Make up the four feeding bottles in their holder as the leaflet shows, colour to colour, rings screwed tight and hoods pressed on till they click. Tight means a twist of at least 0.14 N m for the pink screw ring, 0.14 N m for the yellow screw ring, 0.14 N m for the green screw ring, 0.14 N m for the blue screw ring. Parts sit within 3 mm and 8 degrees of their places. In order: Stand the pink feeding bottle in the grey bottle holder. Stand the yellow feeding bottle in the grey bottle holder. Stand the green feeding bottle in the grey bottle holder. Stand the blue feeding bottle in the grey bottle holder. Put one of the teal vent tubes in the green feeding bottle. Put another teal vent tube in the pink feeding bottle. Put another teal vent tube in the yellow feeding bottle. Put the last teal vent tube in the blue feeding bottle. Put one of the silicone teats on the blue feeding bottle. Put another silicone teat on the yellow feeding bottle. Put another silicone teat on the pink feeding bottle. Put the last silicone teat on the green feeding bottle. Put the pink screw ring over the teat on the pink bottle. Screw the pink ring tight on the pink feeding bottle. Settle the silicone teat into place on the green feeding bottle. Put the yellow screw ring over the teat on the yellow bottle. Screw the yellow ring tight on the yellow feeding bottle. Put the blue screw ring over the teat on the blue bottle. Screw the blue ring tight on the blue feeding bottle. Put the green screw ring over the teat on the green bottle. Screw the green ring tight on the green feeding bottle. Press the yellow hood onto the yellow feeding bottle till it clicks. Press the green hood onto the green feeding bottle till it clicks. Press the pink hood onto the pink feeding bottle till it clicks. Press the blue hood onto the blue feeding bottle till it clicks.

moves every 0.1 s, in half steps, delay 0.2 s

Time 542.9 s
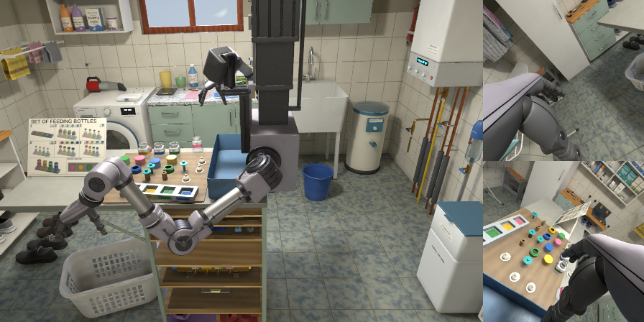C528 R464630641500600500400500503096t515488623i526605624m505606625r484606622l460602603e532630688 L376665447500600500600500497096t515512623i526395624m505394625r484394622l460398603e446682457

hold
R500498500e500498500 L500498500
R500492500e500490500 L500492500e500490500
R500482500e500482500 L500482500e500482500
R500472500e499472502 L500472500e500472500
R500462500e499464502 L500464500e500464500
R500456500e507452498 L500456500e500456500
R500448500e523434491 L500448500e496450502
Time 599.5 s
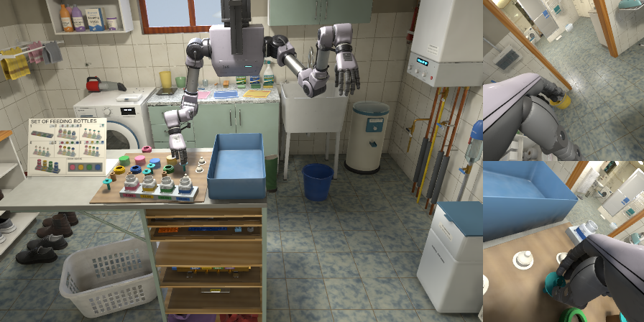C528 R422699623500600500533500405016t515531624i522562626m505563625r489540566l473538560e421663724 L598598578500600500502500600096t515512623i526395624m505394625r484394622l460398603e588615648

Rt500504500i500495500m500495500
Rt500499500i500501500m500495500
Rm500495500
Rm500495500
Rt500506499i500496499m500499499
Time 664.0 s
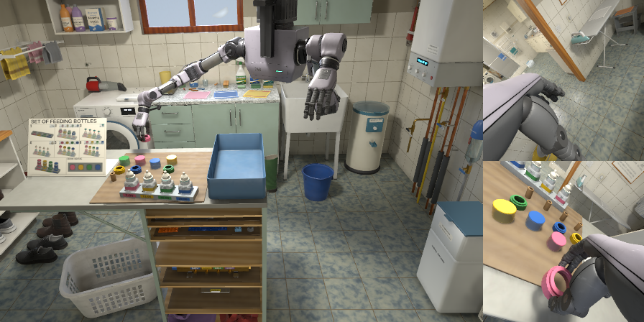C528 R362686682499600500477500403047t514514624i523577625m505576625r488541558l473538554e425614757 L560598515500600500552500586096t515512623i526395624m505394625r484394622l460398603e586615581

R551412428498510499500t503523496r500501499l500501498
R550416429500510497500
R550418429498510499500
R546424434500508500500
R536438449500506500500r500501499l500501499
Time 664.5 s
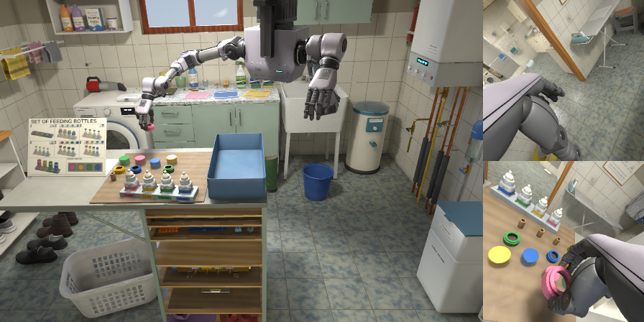C528 R375663664500600500469500405047t515514624i523577625m505576625r488542557l472539551e420600758 L560598515500600500552500586096t515512623i526395624m505394625r484394622l460398603e586615581

R526458464498504499500
R511478483
hold
hold
hold
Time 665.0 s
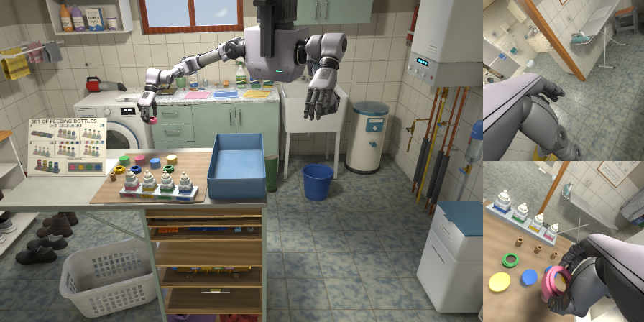C528 R381653656500600500466500406047t515514624i523577625m505576625r488543556l472540550e421608754 L560598515500600500552500586096t515512623i526395624m505394625r484394622l460398603e586615581

hold
hold
R498502499
hold
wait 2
B501499501
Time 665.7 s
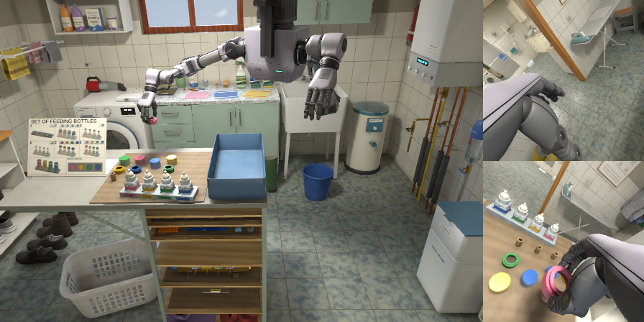C528 R381653656500600500466500406047t515514624i523577625m505576625r488543556l472540550e422610754 L560598515500600500552500586096t515512623i526395624m505394625r484394622l460398603e586615581

B505493509
B513483523
R497498500 B523472540
B532463553
B539457563
B541455566
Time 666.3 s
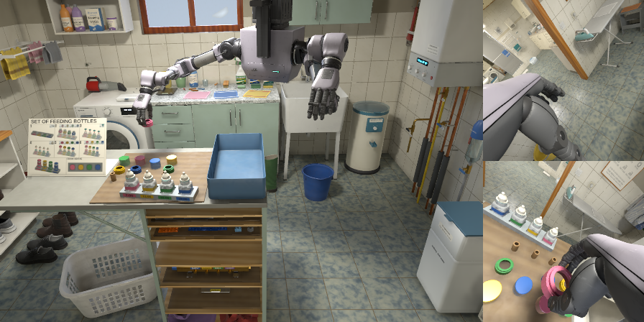C528 R374654641500600500474500403047t515514624i523577625m505576625r488543556l472540550e403609738 L565598515500600500544500590096t515512623i526395624m505394625r484394622l460398603e585615584

B540455566
Rt501523496i499489499 B535460558
B529467548
B520477535
B510489517
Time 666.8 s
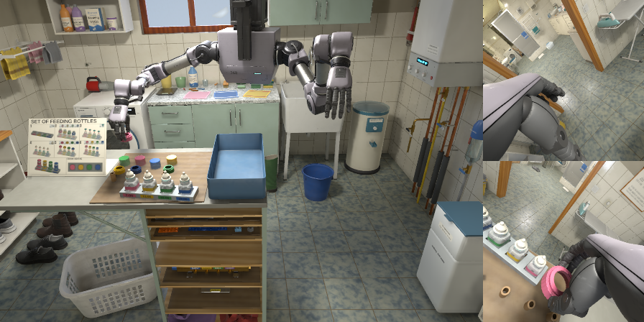C528 R362653596500600500496500400047t515514624i523577625m505576625r488543556l472540550e369610699 L576598517500600500523500597096t515512623i526395624m505394625r484394622l460398603e580615588

hold
R502502501500502500500
hold
hold
hold
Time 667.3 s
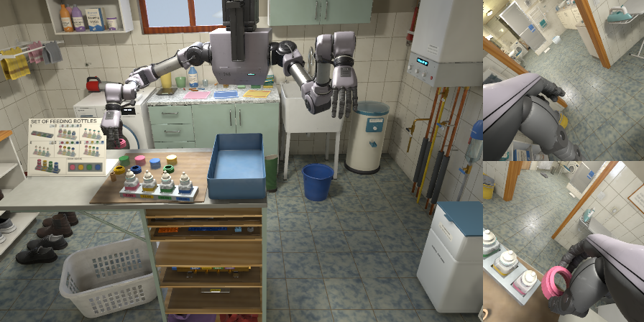C528 R361654587500600500500500400047t514514624i523577626m505576625r488543556l472540550e365610693 L579598518500600500519500598096t515512623i526395624m505394625r484394622l460398603e580615588

R503504497500488500500
R505510491500474500500
R509518487500456500500
R513522482500444500500
R514524480500438500500
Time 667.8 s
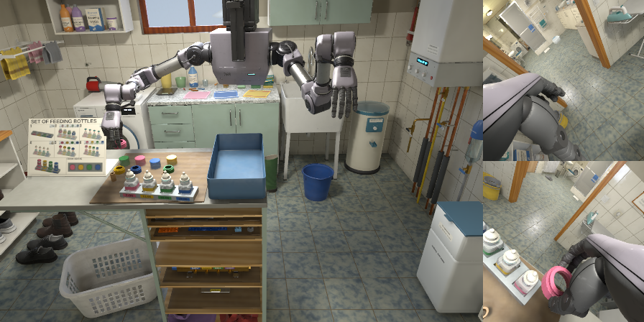C528 R362655586500600500513500401047t514514624i523577626m505576625r488543556l472540550e367616689 L578598518500600500519500598096t515512623i526395624m505394625r484394622l460398603e580615588

R515524479500436500500
R517524480500436500500
R515524479500436500500
R514522480502438501500
R514526480502436501500
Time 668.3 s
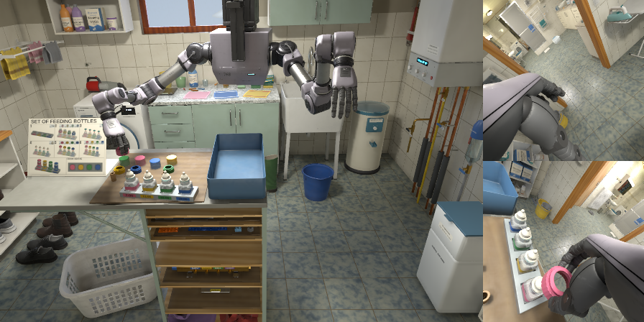C528 R365661581500600500564500423047t514514624i523577626m505576625r488543556l472540550e377629670 L578598517500600500519500598096t515512623i526395624m505394625r484394622l460398603e580615588

R513538482502442501500
R510552485502454501500
R508564491502472501500
R503568497
R499562502
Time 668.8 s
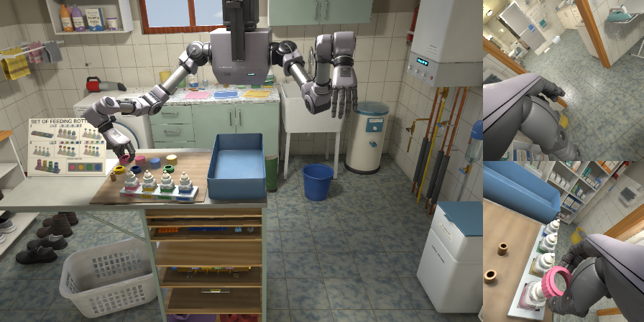C528 R369671576501600500593499463047t514514624i523577626m505576625r488543556l472540550e387633649 L579598517500600500519500598096t515512623i526395624m505394625r484394622l460398603e580615588

R499550502500500500500
R499528502
R500510500
hold
Rt503523496
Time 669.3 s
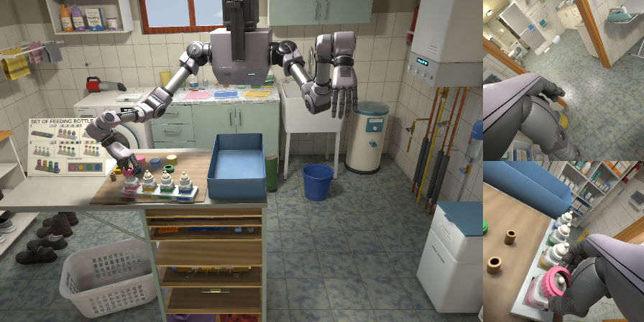C528 R369684576501600500594500465047t514514624i523577626m505576625r488543556l472540550e390635647 L578598518500600500519500598096t515512623i526395624m505394625r484394622l460398603e580615588

hold
hold
R500498500
hold
hold
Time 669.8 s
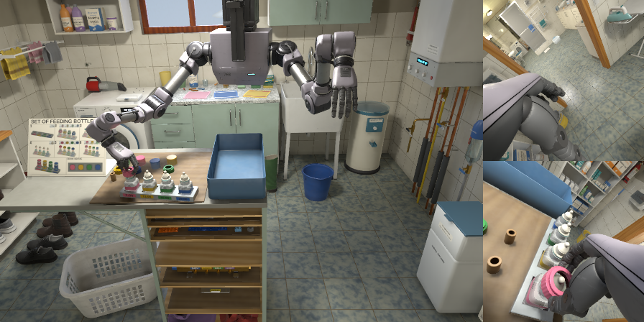C528 R369684576500600500594500465047t515514624i523577626m505576625r488543556l472540550e390635647 L578598518500600500519500598096t515512623i526395624m505394625r484394622l460398603e580615588

hold
R503510500
R503518500
R503524500
R501522498
R501514498
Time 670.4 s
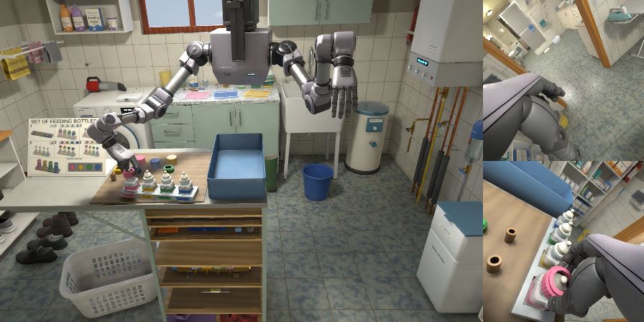C528 R369687576500600500594500465047t515514624i523577626m505576625r488543556l472540550e391635647 L579598518500600500519500598096t515512623i526395624m505394625r484394622l460398603e580615588

hold
hold
R500502500502516501500
R500502500500538503500
R499504502499568502500
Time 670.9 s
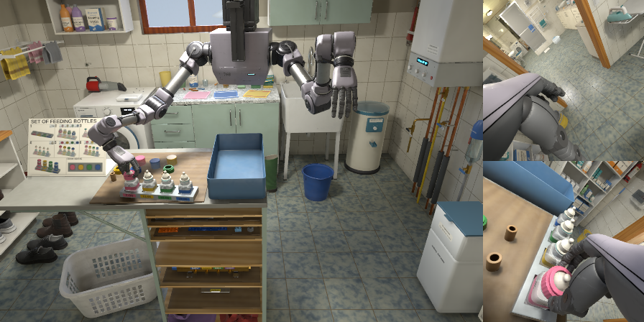C528 R369688576500600500592500461047t515514624i523577626m505576625r488543556l472540550e391636647 L578598517500600500519500598096t515512623i526395624m505394625r484394622l460398603e580615588

R497504500500592500500
R499504502498606499500
R500504500497606500500
R499504502499608502500
R498504499499606502500
